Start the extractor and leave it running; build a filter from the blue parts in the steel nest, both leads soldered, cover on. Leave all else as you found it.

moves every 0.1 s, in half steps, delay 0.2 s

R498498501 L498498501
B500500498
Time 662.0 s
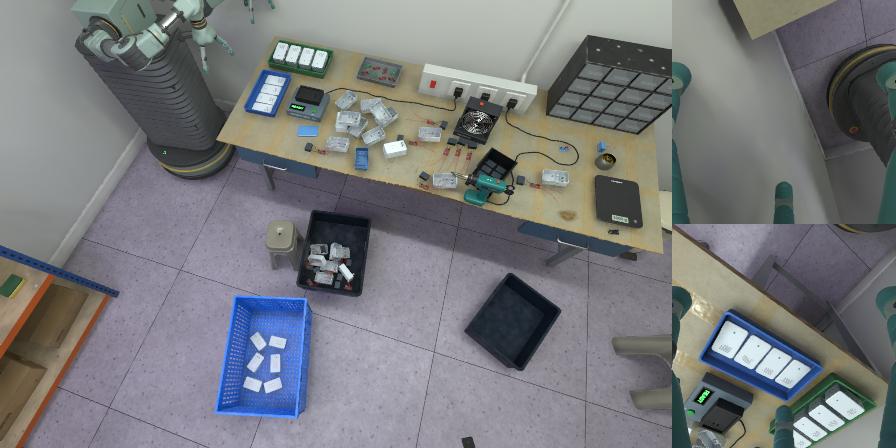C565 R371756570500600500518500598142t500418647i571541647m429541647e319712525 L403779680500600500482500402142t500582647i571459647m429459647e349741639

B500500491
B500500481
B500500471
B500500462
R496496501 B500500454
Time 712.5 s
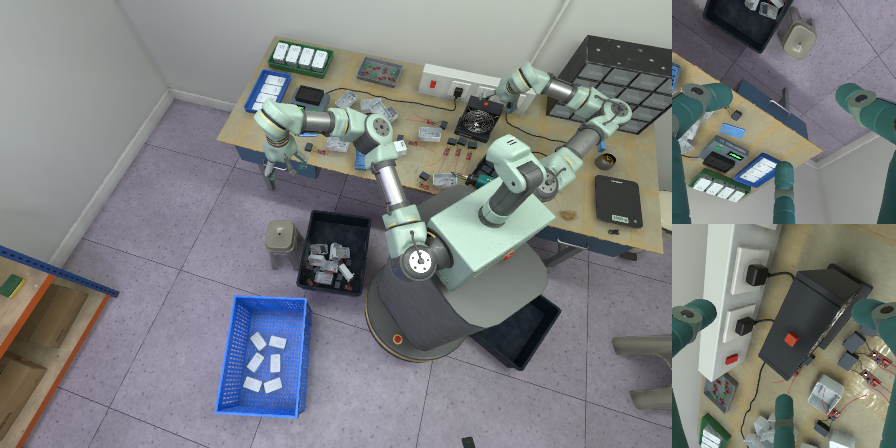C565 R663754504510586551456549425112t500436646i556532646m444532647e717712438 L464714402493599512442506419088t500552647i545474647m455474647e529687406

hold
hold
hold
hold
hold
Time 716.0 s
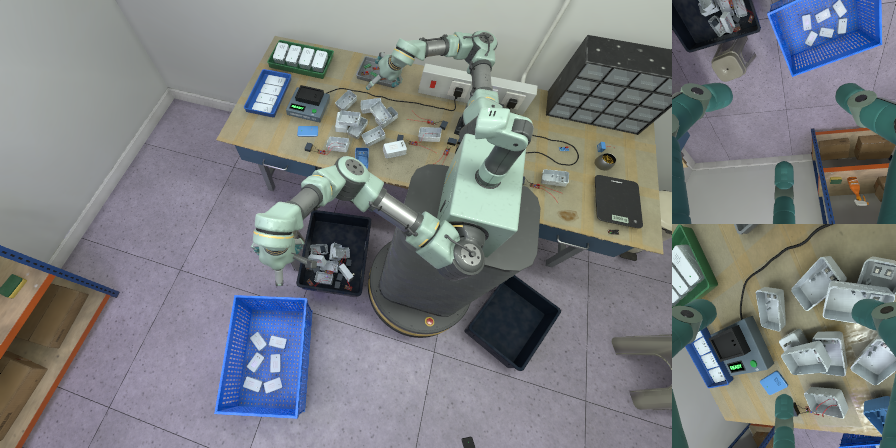C565 R548754533474586545516550415112t500436646i556532646m444532647e632712519 L466714325486599504510506401088t500552647i545474647m455474647e512687371

hold
hold
Rt500504500i506503500m493504500
Rt500526500i504502501m495503501
Rt500526501i504502501m495503500
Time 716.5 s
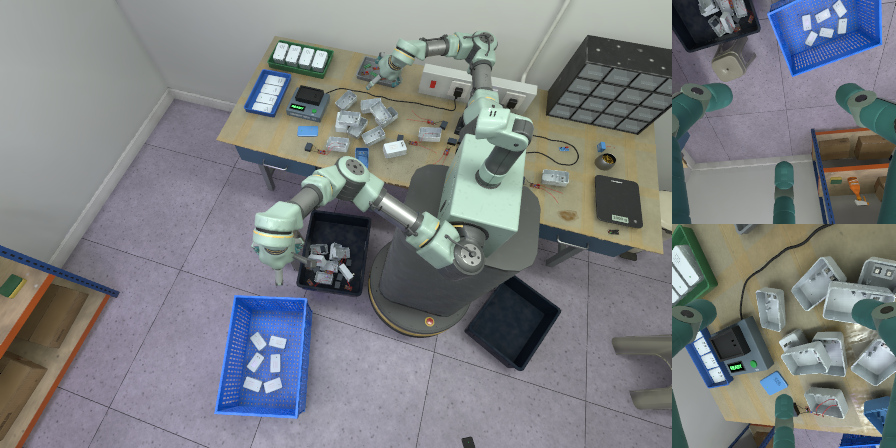C565 R548754533474586545516549415114t500437646i557533647m443533647e632712519 L465714325487599504509506401088t500552647i545474647m455474647e512687371

Rt500523501i504502501m495503500
Rt500520500i505503501m495503500
Rt500516499i505503500m495503500
Ri506504499m495503500
hold
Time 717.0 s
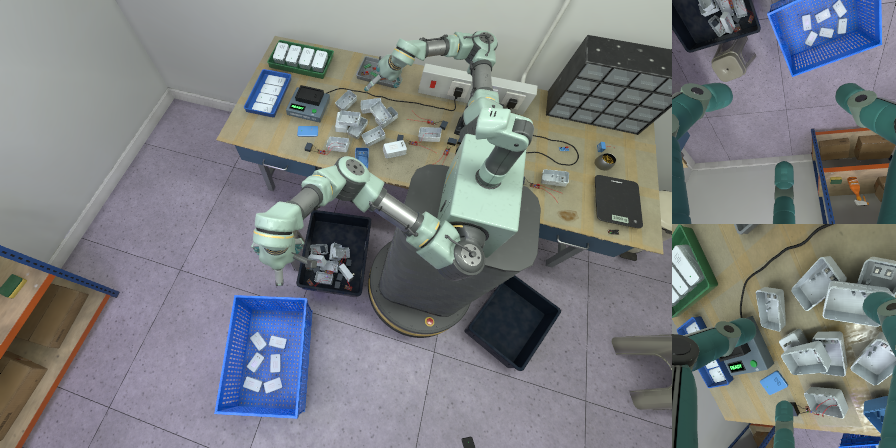C565 R548754533474586545516549415103t500473647i565537648m434538647e632712519 L466714325487599504510506401088t500552647i545474647m455474647e512687371

Rt500501500
hold
hold
hold
hold
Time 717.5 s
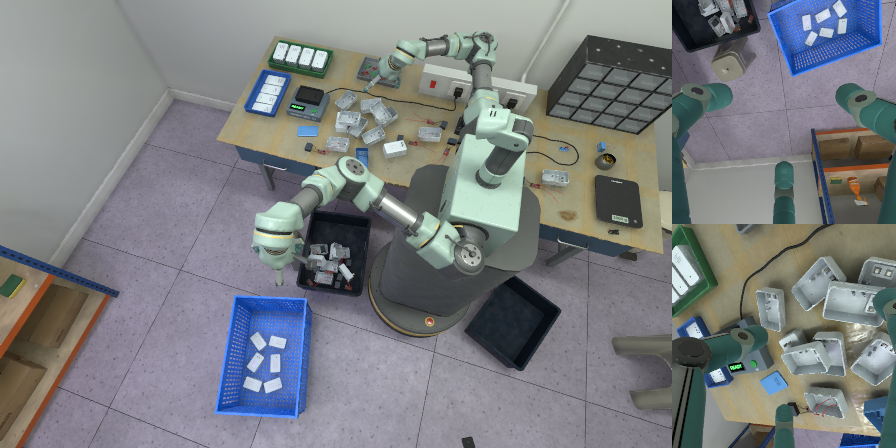C565 R548754533474586545516549415106t500477647i569540647m430541647e632712519 L466714325487599504510506401088t500552647i545474647m455474647e512687371

R512498504498502501500
R528500513496506500500
R554506531494510500500
R577510546491516499500
R601516563489520498500
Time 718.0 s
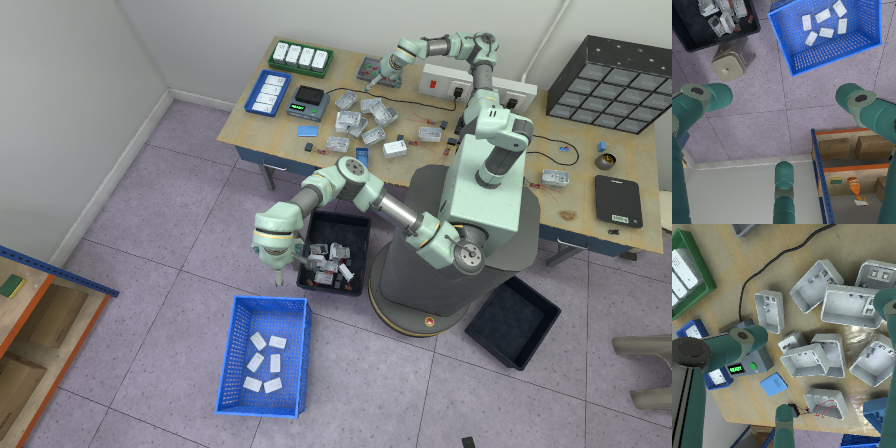C565 R551755535475586544514548413106t500477647i569540647m430541647e635713518 L465714325487599504510506401088t500552647i545474647m455474647e512687371

R619520573484524497500
R628522580484528497500
R634522582483530496500
R634522582483530496500e565528473
R635522581485530495500e553524476
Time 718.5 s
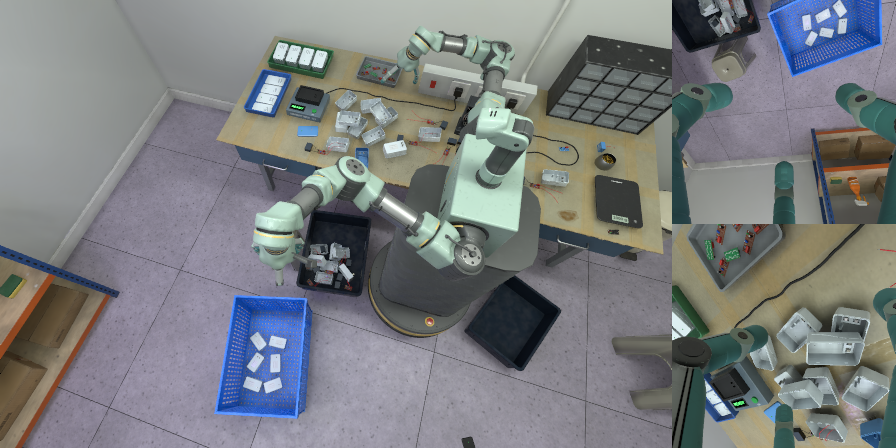C565 R571759547482590539502540408106t500477647i569540647m430541647e649718515 L466714325487599504510506401088t500552647i545474647m455474647e512687371

R635522581485530495500e548526475
R636522583487530494500
R636524583487530494500
R636524583487530494500
R635522581489530493500
